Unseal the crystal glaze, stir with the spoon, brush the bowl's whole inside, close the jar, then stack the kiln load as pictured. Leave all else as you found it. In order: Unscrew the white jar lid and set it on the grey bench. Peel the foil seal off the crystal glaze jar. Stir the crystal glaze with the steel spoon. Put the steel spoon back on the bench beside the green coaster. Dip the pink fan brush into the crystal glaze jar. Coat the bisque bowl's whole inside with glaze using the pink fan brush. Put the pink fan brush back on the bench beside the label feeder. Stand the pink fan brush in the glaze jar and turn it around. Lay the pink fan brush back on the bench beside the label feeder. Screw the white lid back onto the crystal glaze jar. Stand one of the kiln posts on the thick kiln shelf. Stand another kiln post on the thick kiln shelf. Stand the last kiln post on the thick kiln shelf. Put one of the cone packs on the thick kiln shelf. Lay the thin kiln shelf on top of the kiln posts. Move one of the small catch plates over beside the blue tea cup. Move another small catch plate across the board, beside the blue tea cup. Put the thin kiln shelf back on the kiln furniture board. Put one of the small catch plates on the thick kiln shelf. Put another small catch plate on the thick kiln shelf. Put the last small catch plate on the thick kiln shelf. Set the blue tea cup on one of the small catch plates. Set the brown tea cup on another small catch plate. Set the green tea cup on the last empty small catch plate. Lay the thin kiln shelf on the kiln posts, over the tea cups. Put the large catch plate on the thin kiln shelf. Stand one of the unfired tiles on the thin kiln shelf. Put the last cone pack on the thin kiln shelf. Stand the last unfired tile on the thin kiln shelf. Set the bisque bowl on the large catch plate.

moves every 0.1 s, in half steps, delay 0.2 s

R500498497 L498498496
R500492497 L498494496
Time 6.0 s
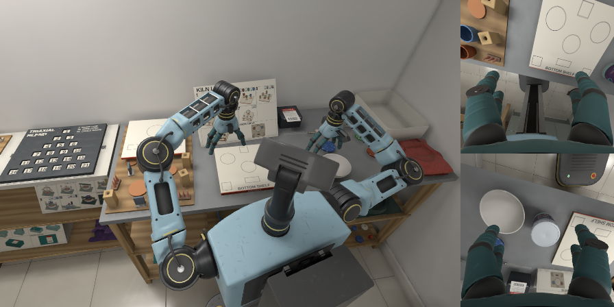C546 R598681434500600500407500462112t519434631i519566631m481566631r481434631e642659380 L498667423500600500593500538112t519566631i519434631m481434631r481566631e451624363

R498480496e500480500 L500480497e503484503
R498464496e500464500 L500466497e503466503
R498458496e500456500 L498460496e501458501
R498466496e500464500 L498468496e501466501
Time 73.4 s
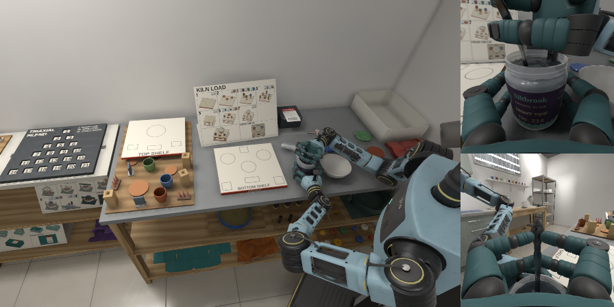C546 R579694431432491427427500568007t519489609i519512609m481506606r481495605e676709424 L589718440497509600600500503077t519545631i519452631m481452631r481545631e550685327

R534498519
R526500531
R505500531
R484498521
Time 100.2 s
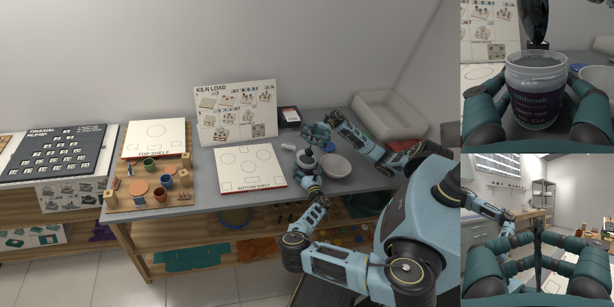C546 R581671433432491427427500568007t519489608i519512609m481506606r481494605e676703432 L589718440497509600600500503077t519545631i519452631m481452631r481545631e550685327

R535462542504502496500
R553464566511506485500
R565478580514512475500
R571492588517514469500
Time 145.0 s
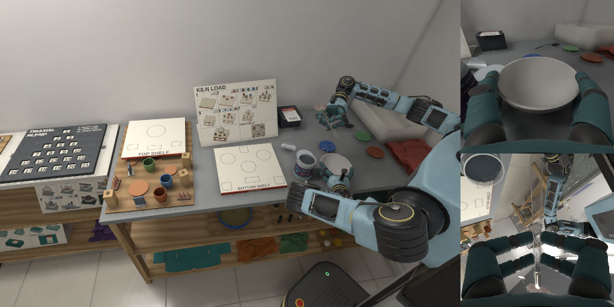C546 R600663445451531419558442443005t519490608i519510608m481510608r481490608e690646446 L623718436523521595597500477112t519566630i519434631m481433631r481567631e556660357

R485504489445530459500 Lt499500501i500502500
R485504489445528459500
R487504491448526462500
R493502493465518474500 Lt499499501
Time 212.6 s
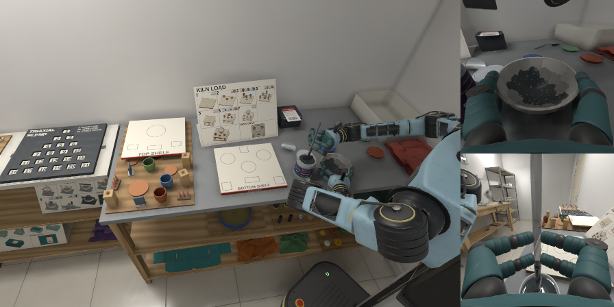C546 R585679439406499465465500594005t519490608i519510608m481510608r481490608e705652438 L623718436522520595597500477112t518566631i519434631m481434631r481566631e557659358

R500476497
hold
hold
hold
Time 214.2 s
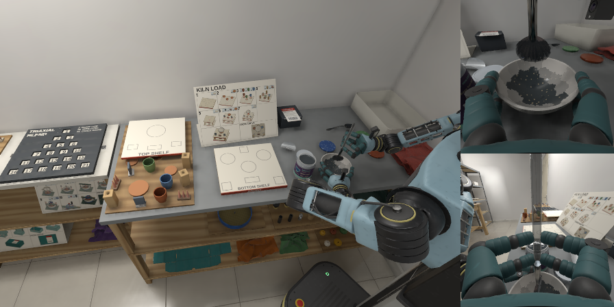C546 R620685443400499499499500600004t519490608i519510608m481510608r481490608e729633429 L623718436522521595597500477112t518566631i519433631m481434631r481566631e557659358

hold
hold
hold
hold
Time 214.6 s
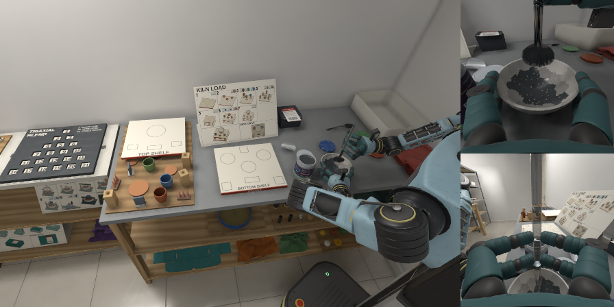C546 R621686442400499500500500600005t519490608i519510608m481510608r481490608e729634428 L623718436522520595597500477112t518566631i519434631m481434631r481566631e557659358

Lt499500500
hold
hold
hold
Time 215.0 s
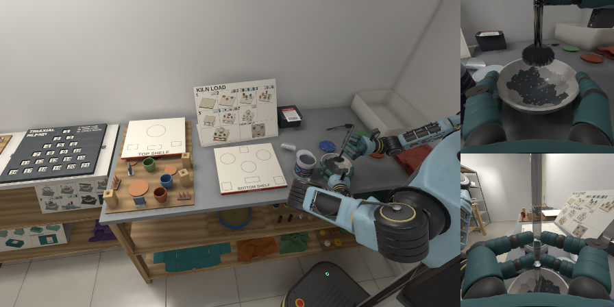C546 R621686442400499500500500600005t519490608i519510608m481510608r481490608e729634428 L623718436522521595597500477112t518566631i519434631m481434631r481566631e557659358

Lt499500501
hold
hold
hold
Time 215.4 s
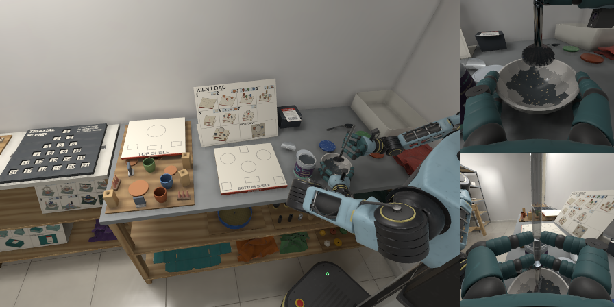C546 R621686442400499500500500600005t519490608i519510608m481510608r481490608e729634428 L623718436522521595597500477112t519566631i519434631m481434631r481566631e557659358

Rt500505497m500492494 Li500501501
hold
hold
hold
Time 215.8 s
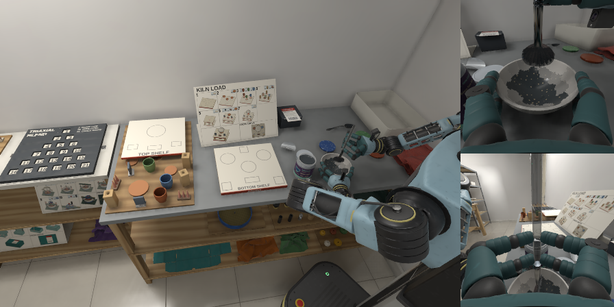C546 R621686442400499500500500600005t519490608i519510608m481510608r481490608e729634428 L623718436522520595597500477112t519566632i519434631m481434631r481566631e557659358

Lt499500499
Li500501500
hold
hold
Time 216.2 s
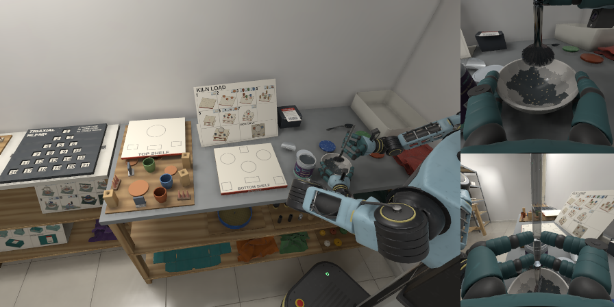C546 R621686442400499500500500600005t519490608i519510608m481510608r481490608e729634428 L623718436522520595597500477112t519566631i519434631m481434631r481566631e557659358

hold
hold
hold
Lt500501500
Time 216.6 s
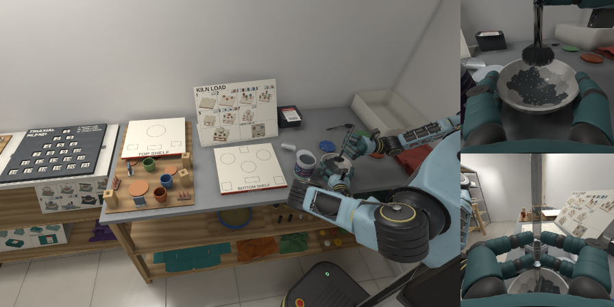C546 R621686442400499500500500600005t519490608i519510608m481510608r481490608e729634428 L623718436522520595597500477112t519566631i519434631m481434631r481566631e557659358

hold
hold
Lt499500500
hold
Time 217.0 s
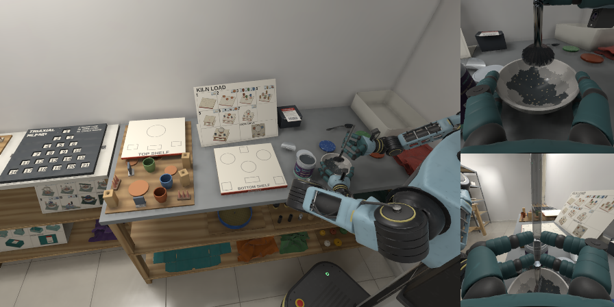C546 R621686442400499500500500600005t519490608i519510608m481510608r481490608e729634428 L623718436522521595597500477112t519566631i519434631m481434631r481566631e557659358

hold
hold
hold
Rt500506496m500492495
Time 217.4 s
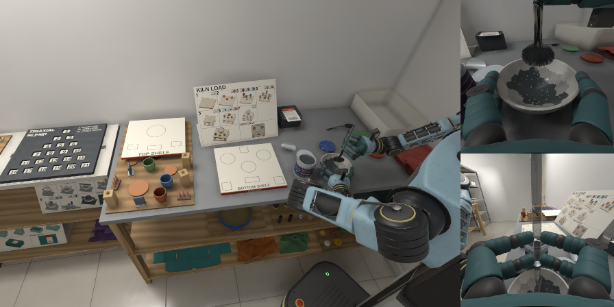C546 R621686442400499500500500600005t519490608i519510608m481510608r481490608e729634428 L623718436522521595597500477112t519566631i519434631m481434631r481566631e557659358

Lt498500500
hold
hold
hold
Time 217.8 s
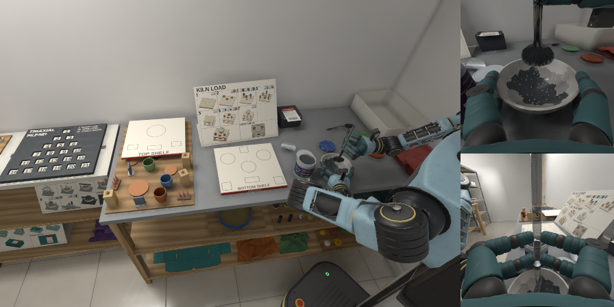C546 R621686442400499500500500600004t519490608i519510608m481510608r481490608e729634428 L623718436522521595597500477112t519566631i519434631m481434631r481566631e557659358

hold
Lt499500501
hold
hold
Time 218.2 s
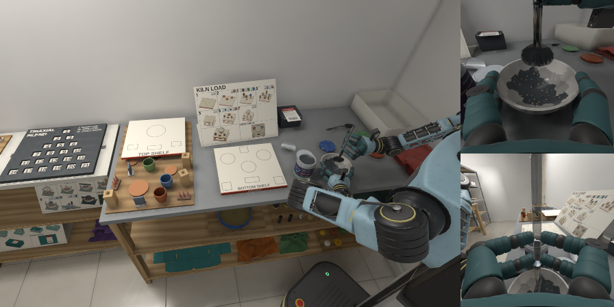C546 R621686442400499500500500600004t519490608i519510608m481510608r481490608e729634428 L623718436522520595597500477112t518566631i519434631m481434631r481566631e557659358

Lt499500500
Li500500499
Li500500499
Li500501500
